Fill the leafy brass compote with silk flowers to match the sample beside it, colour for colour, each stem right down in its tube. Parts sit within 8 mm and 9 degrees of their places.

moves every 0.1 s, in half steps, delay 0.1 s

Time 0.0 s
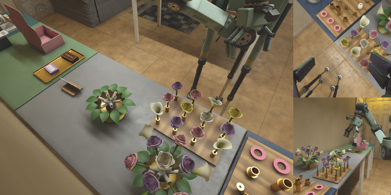C552 R583597372511592463402504481120e531585459

hold
R498502499
R498508493502506501500e499500492
R496520486503514505500e497498482
R492534478505522509500e496496471
R489544470504532511500e496494461
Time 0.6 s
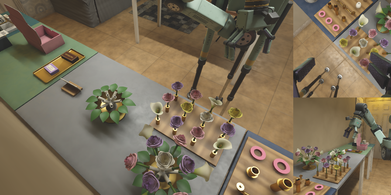C552 R583600370506593463401502487120e530584456

R488554461503540513500e497494451
R488558456499544517500e498494441
R489556454493546520500e501492433
R493554452488546521500e504490430
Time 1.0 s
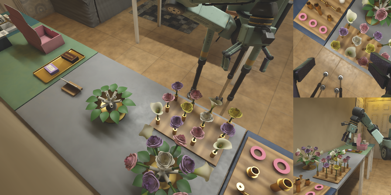C552 R580611362486593465402492516120e530583444

R499552452481546520500e508490428
R504544454472542518500e511492431
R509536455466538516500e514494431
R513528459464532512500e516494438
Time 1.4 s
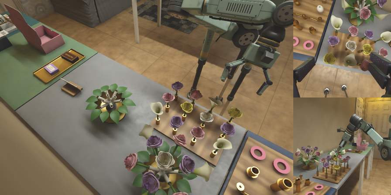C552 R580622352462583460414484548120e532581429

R517522464464526509500e516494443
R522516471466518506500e515496450
R519510477471514504500e513496459
R517506483476510501500e512498471
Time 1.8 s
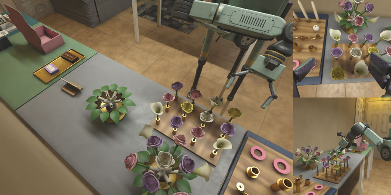C552 R584626345450570449425494565120e535580418

R512504489484506500500
R504502495493502499500
R501500498
hold
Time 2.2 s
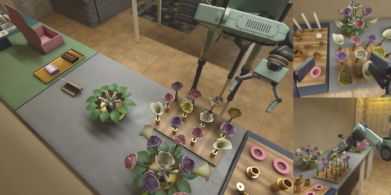C552 R586627343447564444427500569120e536580416

hold
R495504496500500500460
R491508489500500500460
R486518486502498501460
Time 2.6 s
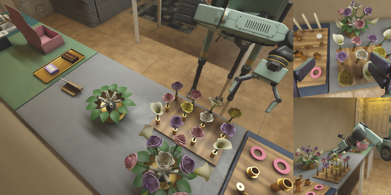C552 R585627342448564444427500569114e536581416

R484526484502498501460
R489526488500500500466
R494520492
hold
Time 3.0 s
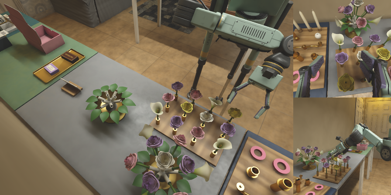C552 R582632340448564444427500568079e535583416

hold
R500500500
hold
R498502499
R497508497
R495518496
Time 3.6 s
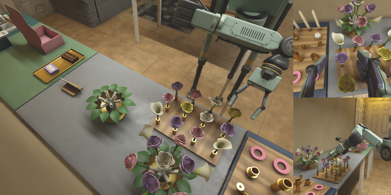C552 R582633339448564444427500568072e535583416

R492534491
R487546484
R481558479
R477560478
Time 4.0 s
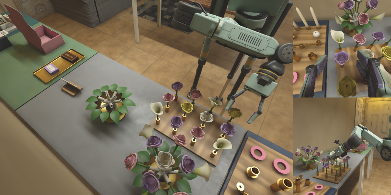C552 R580641337448564444427500568072e534587414

R477556478
R480550478
R486536483
R491522489
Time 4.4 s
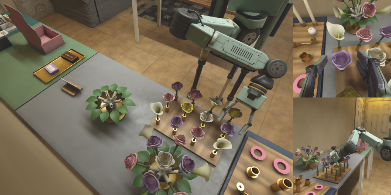C552 R575652332448564444427500568072e532592412

R494508495
hold
hold
R500500500500500500471
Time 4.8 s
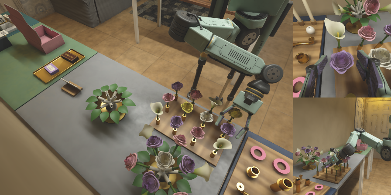C552 R574654331448564444427500568072e532593412

hold
hold
hold
hold
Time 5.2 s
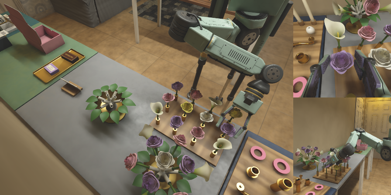C552 R574654331448564444427500568055e532593412

hold
hold
hold
R500498500
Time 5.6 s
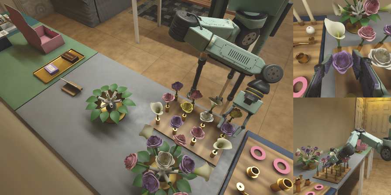C552 R574654331448564444427500568047e532593412

R500484500
R500466500
R500434500500500500497
R496410502
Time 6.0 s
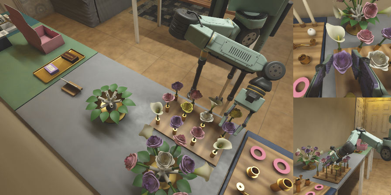C552 R574647331448564444427500568045e532590414

R478400513498504499500e488496539
R458404522497508497500e479508556
R436416533497512495500e478508573
R424428541495516493500
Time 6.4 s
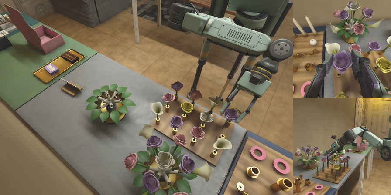C552 R567627335447565446430502571045e529589425

R413436547494522492500
R411446551492524491500e495494593
R409454549493526489500e497498588
R407458552493526489500e499508582
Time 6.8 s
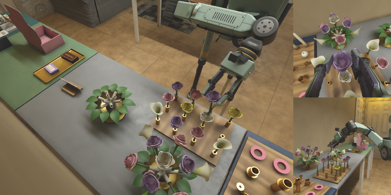C552 R548615345443566452443511582045e527589444

R404464553492526488500
R404468553491526489500
R403470554492526491500
R404476553492524491500
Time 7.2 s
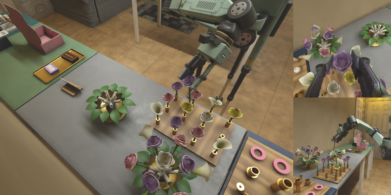C552 R528608357441569458460520590045e527594460

R401478553493524489500
R403482554493526489500
R401484556492526491500
R398488556492526491500
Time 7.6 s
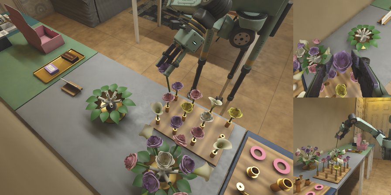C552 R507604368440572465479528594045e529598470

R400492554493524489500
R401494553493526489500
R400498552492526491500
R398502553492526491500
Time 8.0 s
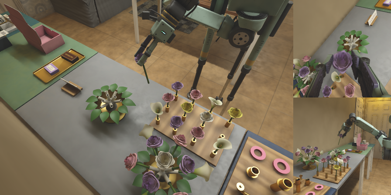C552 R486602379440575472499533594045e529600475

R400506552492524491500
R398510550492524491500
R398516550493526489500
R399522546493526489500
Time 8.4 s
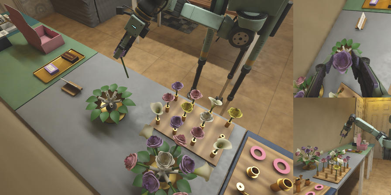C552 R465605390442579479518538591045e529602475

R400532542494524492500
R406544534492520494500
R420560521494516495500
R436572504497510497500
